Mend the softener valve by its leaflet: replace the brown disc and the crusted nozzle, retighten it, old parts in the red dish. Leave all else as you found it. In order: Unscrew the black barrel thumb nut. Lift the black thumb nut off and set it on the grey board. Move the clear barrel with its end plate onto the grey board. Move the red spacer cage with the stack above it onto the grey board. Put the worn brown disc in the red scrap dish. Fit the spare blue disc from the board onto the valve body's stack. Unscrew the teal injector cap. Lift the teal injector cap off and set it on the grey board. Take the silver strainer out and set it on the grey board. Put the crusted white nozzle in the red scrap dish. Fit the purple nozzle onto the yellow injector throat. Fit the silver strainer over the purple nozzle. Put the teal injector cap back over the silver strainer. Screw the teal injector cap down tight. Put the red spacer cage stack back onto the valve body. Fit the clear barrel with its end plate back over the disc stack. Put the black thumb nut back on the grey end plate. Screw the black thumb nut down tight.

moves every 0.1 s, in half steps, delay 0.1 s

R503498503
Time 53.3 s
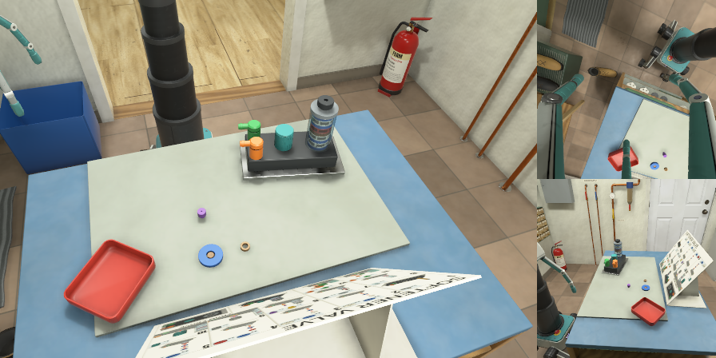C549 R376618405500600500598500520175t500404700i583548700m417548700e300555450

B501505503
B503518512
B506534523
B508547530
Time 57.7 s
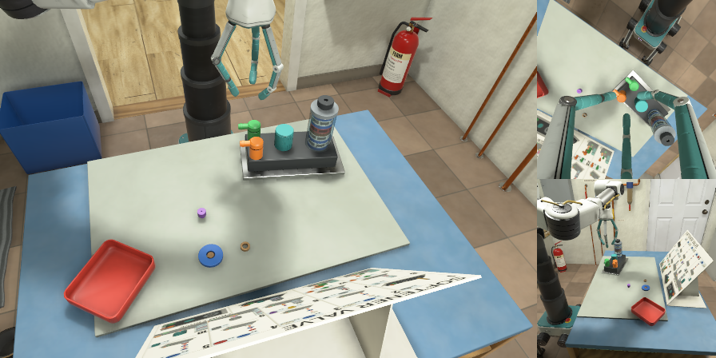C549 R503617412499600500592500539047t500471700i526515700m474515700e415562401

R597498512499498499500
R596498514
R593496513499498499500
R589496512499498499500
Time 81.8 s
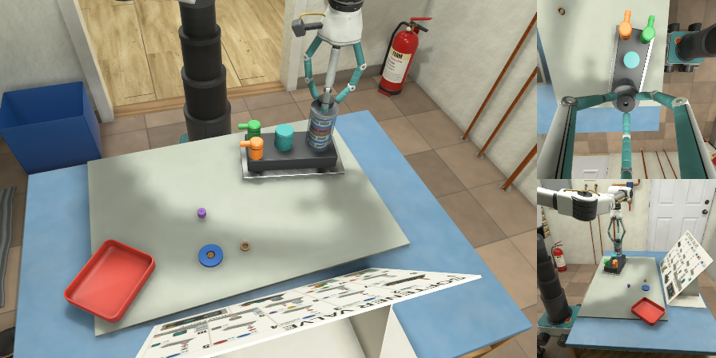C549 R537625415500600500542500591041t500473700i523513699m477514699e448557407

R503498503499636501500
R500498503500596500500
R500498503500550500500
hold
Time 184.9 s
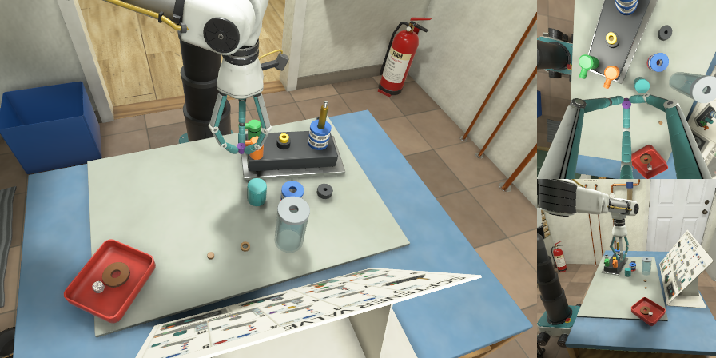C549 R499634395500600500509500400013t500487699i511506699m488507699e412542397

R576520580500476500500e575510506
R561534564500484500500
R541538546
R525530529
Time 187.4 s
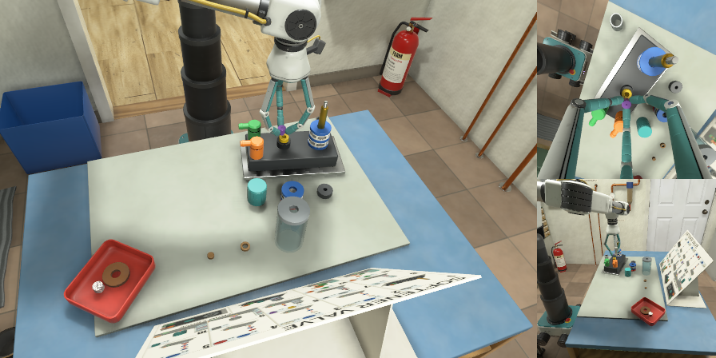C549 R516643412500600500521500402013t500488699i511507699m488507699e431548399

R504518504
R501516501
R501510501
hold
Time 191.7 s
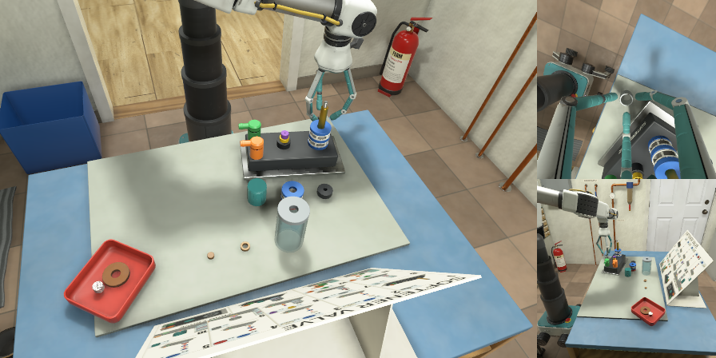C549 R542660443500600500522500402040t500474699i522513699m477513699e461560416

R500524503
hold
hold
hold
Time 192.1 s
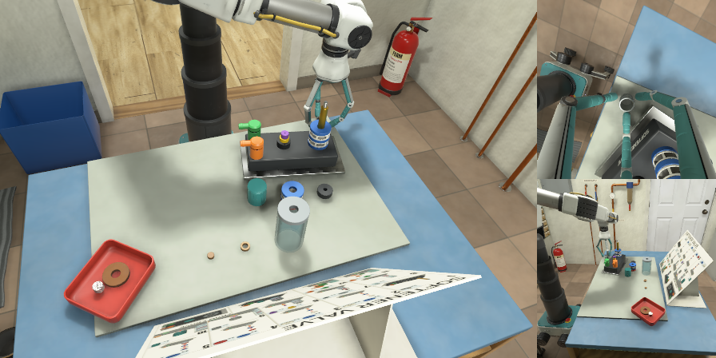C549 R542664443500600500522500402040t500474699i522513699m477513699e462562416

Rt500501500i498499500m502499500
Rt500507500i494496500m507496500
Rt500500501i499499500m501499500
Rt500504499i494496498m507496498
Rt500501500i499500500m502499500
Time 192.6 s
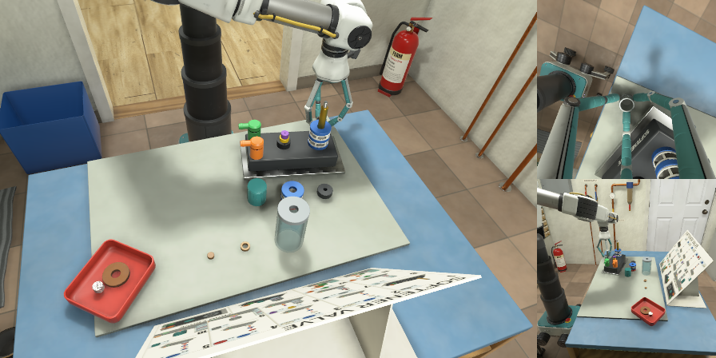C549 R542664443500600500522500402032t500476699i519511699m481511699e462562416

Rt500504500i497499500m503498500
Ri498499501m502499501
Rt500504501
Rt500501500i500499500
Rt500505498i494497498m507496497
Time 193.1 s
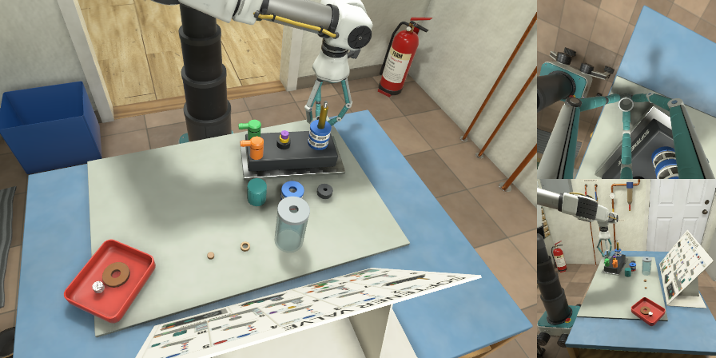C549 R542664443500600500522500402026t500480700i516510699m484510700e462562416

R501496501t500506497i492495497m508495496
R500478500t500507498i491495497m509494497
R497452497500504500500m508495498
R492422491500510500500
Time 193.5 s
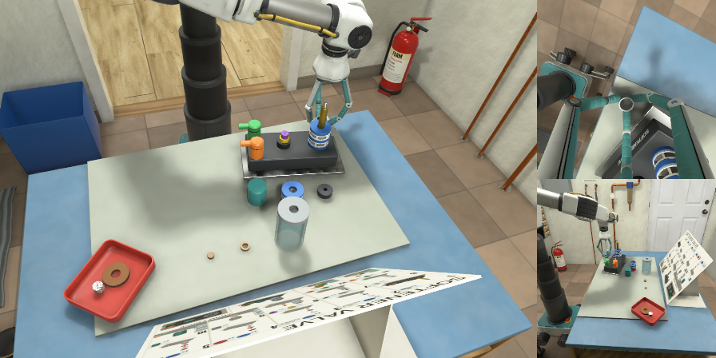C549 R542662443500600500522500402024t500481699i516509699m485509699e461560415

R485398484500518500500
R478384477500528500500
R472378471500536500500
R465378464499540501500
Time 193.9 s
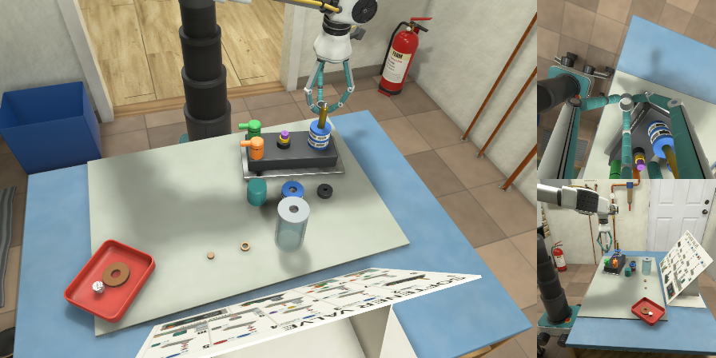C549 R538642439501600500507500400024t500481699i516509699m485509699e456550409

R461382459500542503500
R456398454501540501500
R453424451501536501500
R454466452500530500500
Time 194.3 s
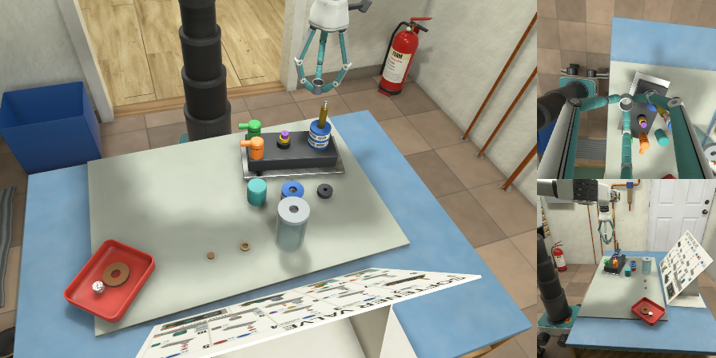C549 R531624431500600500482500402024t500481699i516509699m485509699e446540404

R457508455499526501500
R466548461499522501500
R472574468500520500500
R481578480500514500500
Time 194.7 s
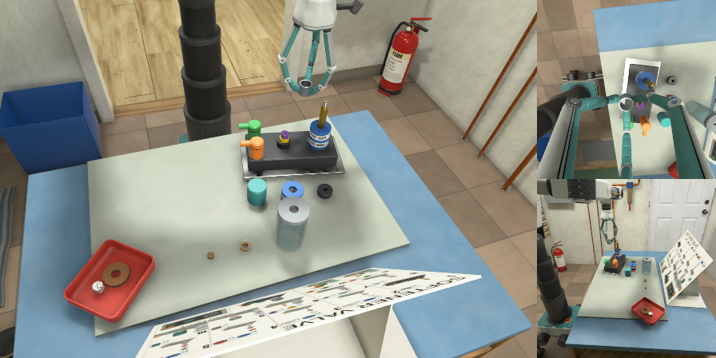C549 R524630423500600500468500405024t500481699i516509699m485509699e439542401

R488564487
R496538496500504500500
hold
hold
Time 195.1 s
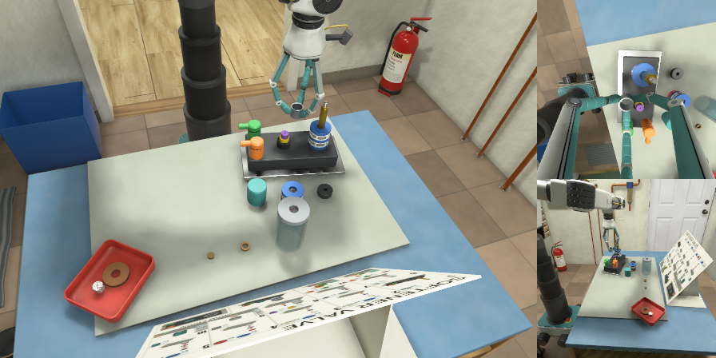C549 R522638421500600500464500407024t500481699i516509699m485509699e438547401

hold
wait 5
R492500488
R482502476
R473504463
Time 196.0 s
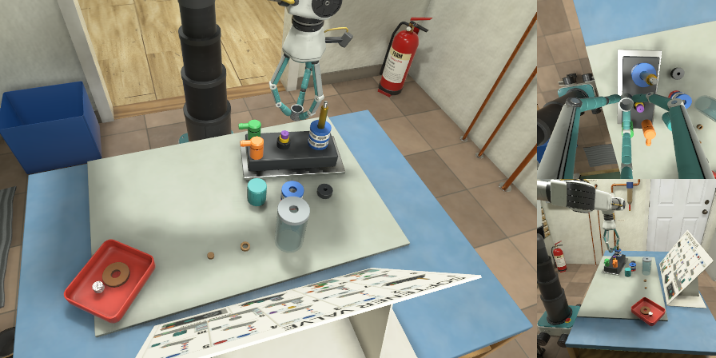C549 R522638420500600500464500407024t500481699i516509699m485509699e436547401

R471504458
R475508465499500501500
R482514473
R490522487
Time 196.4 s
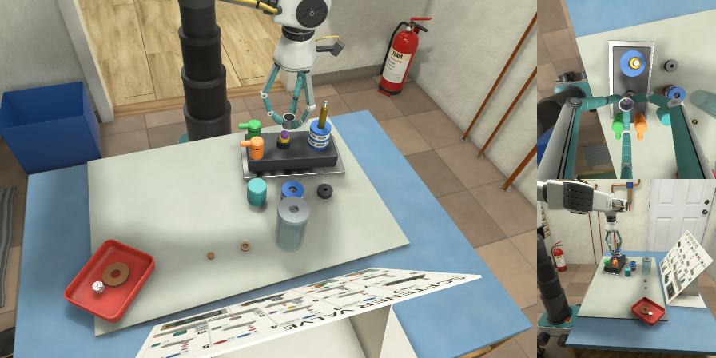C549 R517640413500600500464500407024t500481699i516509699m485509699e431547399

R496530496
R500530500
R501526501
hold
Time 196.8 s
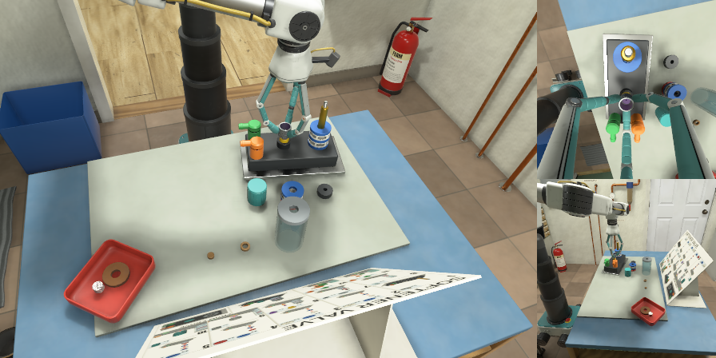C549 R516645411500600500464500407024t500481699i516509699m485509699e431550400

R501506504
hold
Ri491496498m508494497
hold
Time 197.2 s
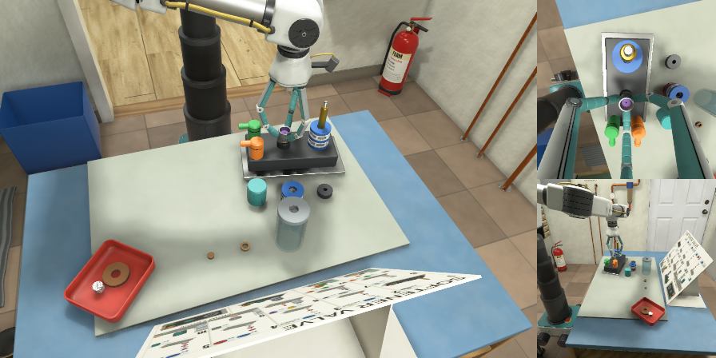C549 R516646412500600500464500407024t500481699i515509699m485509699e431550400

hold
R501504501
R501508501
hold
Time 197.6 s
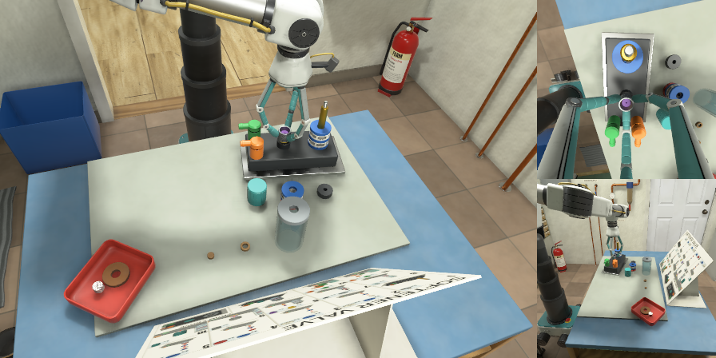C549 R516647412500600500464500407024t500481699i515510699m485508699e431551400

hold
R500500503
Ri492495497m510495497
hold
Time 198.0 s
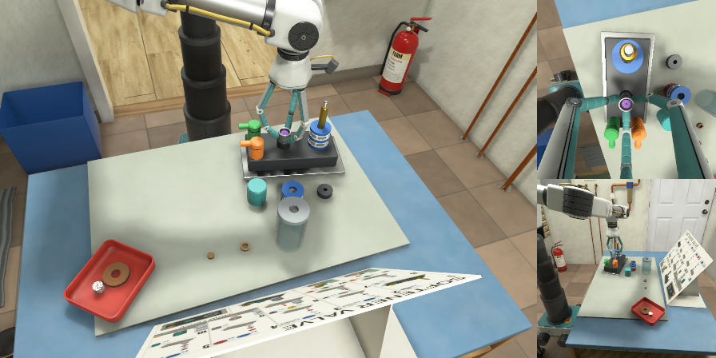C549 R516648412500600500464500407023t500481699i515510699m485508699e431551400

hold
hold
Rt500503500i496497499m505498499
R501500501500498500500t500499500i499500500m500499500
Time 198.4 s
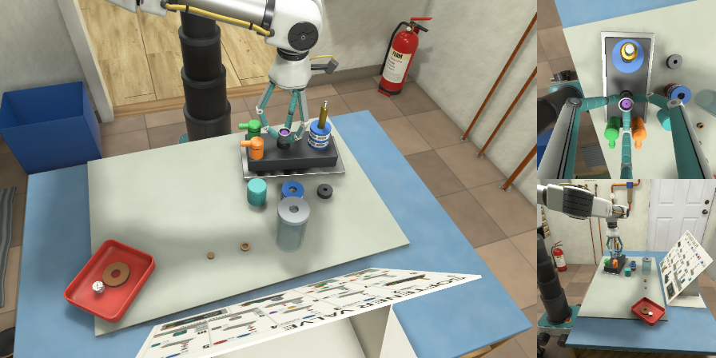C549 R516648412500600500464500407024t500480699i515509699m485509699e431551400

Ri501501500m499500500
R501496501500498500500t500499500i501501500m498501500
R501480501500498500500t500498500i502501500
R500462500t500497500i502501500m498502500
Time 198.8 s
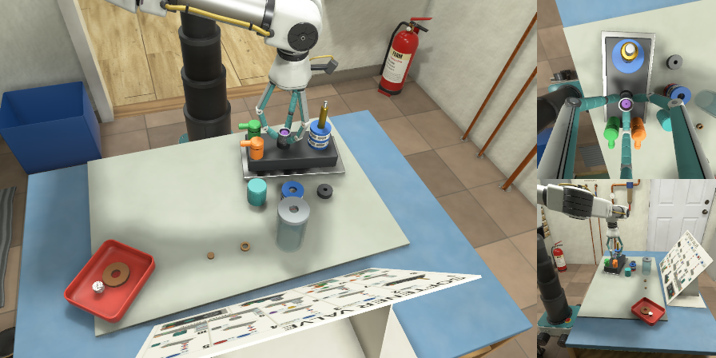C549 R516646411500600500466500406028t500478699i517511699m483510700e431551400

R496452490t500491500i508504500m492505500
R488454476t500491500i510505500m490506500
R476466446
R464482421
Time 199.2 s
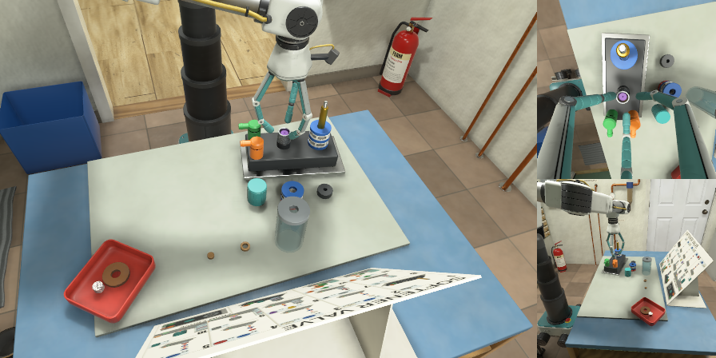C549 R513639405500600500466500406049t500469699i527516699m473516700e428547399

R456504404500502500500t500499500
R454522400
R457540408500502500500
R462548420
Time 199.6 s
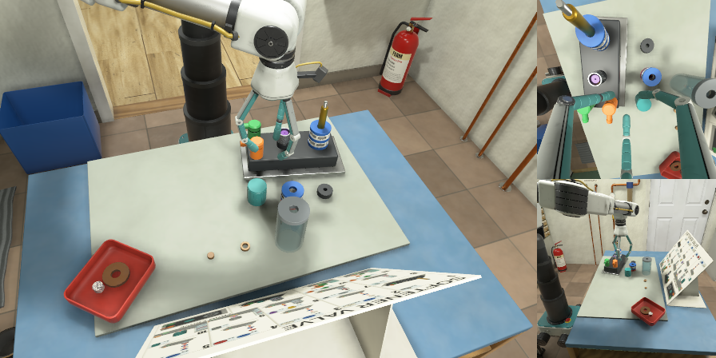C549 R505644388500600501465501406051t500468699i527516699m473516700e420548398

R473548443
R481540460
R491524481
hold
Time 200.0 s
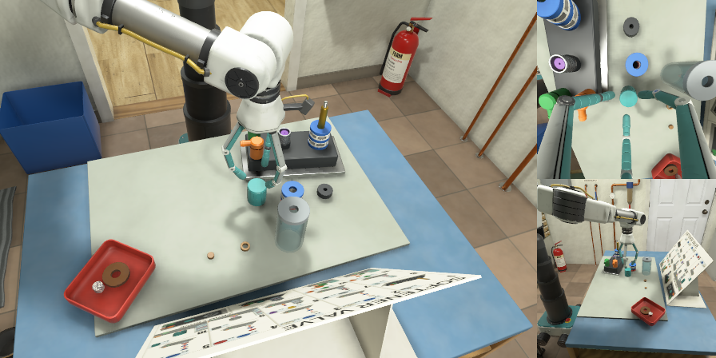C549 R502650381500600500465500406051t500468699i527516699m473516700e418552398

R500500500
hold
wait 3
R501516504
R500532503
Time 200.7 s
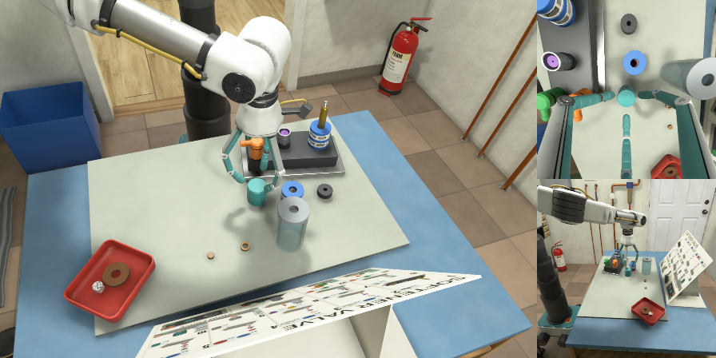C549 R502650381500600500465500406051t500468699i527516699m473516700e418552398

R500542503
R500536503
R501522501
hold
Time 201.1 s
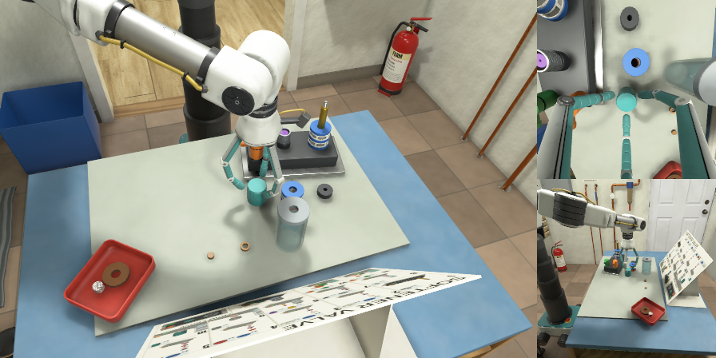C549 R502657381500600500465500406051t500468699i527516699m473516700e419556399

hold
hold
Rt500503500i498499500m503498500
Rt500505500i496497500m505497500
hold
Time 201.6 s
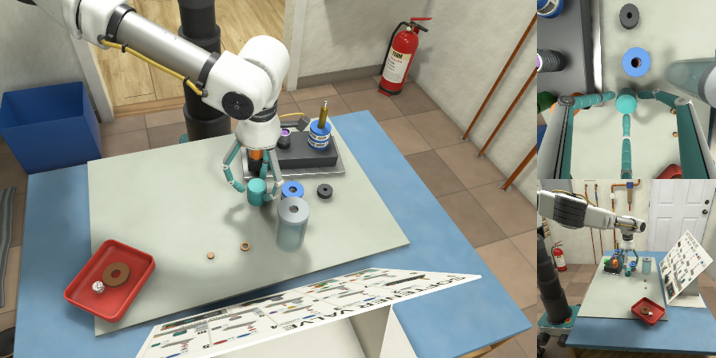C549 R502658381500600500465500406046t500471699i526515699m475514700e419556399

Rt500505500i496498500m505497500
Rt500504500i496498500
Rt500504499i494497498m506497498
Rt500509497i489493496m512493496
Rt500511497i486492496m515491495
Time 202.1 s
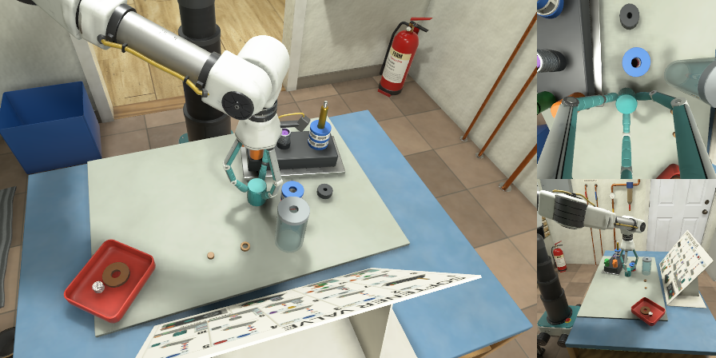C549 R502658381500600500465500406037t500475699i521512699m479512699e419556399

R501494504t500511497
R501478504500496500500
R503460506500490500500i487493496
R505446509499476501500
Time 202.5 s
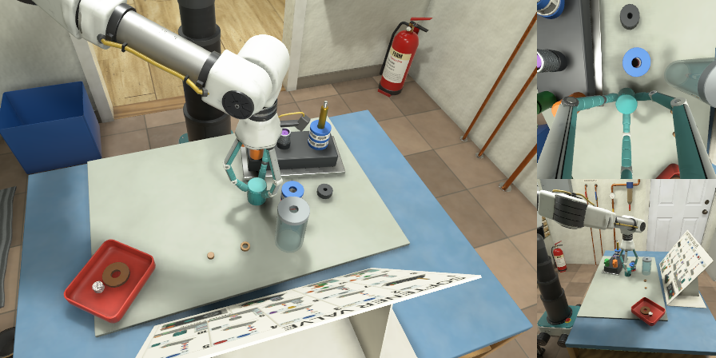C549 R502655381500600500467500406035t500476699i521512699m480512699e419555399

R507440513499462501500
R509442519500448500500
R511446523500440500500
R514450526500436500500
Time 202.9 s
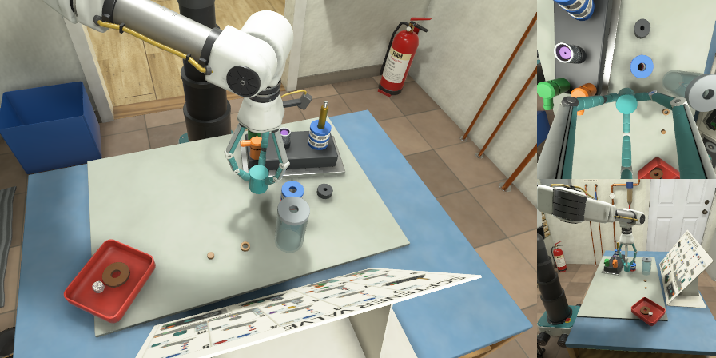C549 R503646383500600500494500400035t500476699i521512699m480512699e418549398

R515454527501436501500
R516458529501436501500
R516462529501436501500
R516464531500436500500
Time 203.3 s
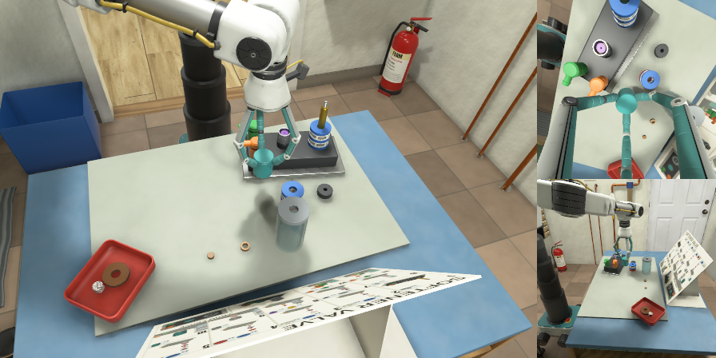C549 R505639387500600500528500404035t500476699i521512699m480512699e419545397

R518464533500438500500
R520466539500438500500
R522470543500438500500e517480500
R524474546500438500500
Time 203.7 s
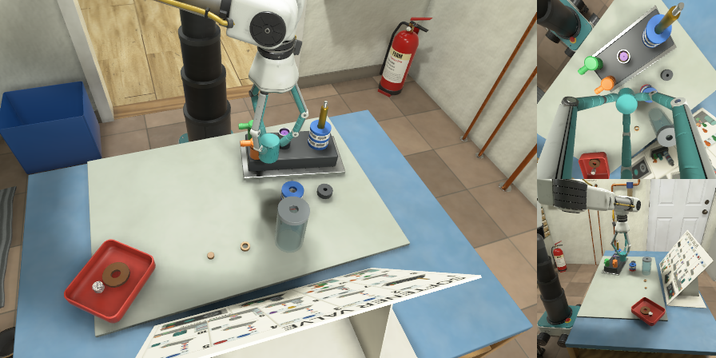C549 R508633393500600500562500421035t500476699i521512699m480512699e422542397

R524480549500444500500
R524490549500458500500
R523500544500472500500
R516502529
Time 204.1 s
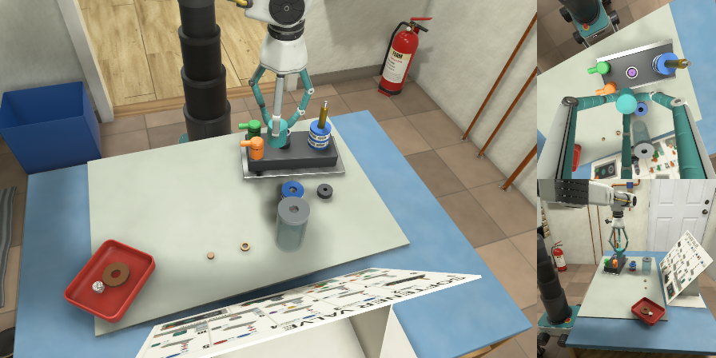C549 R512631401500600500583500444035t500476699i521512699m480512699e426540398

R510502516
hold
hold
R500498503
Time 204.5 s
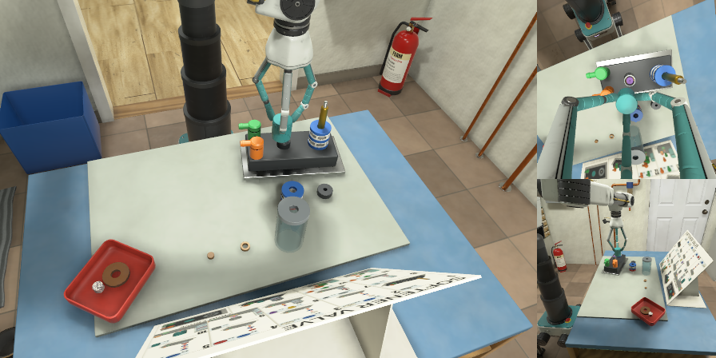C549 R514631404500600500585500448035t500476699i521512699m480512699e427541398

hold
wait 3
R505500517
R511502531
R515504544
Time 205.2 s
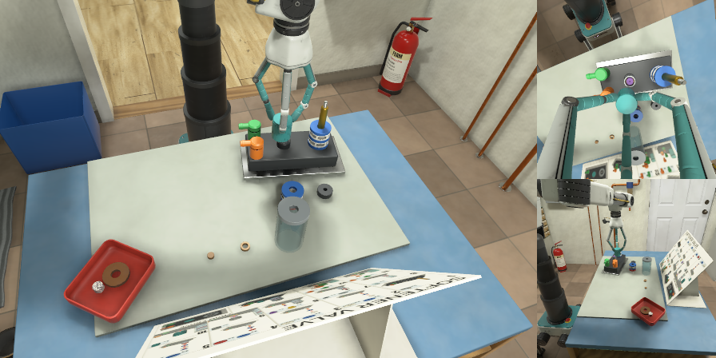C549 R514632405500600500585500448035t500476699i521512699m480512699e427541398

R515506544
R511512534
R507518521
R504520510
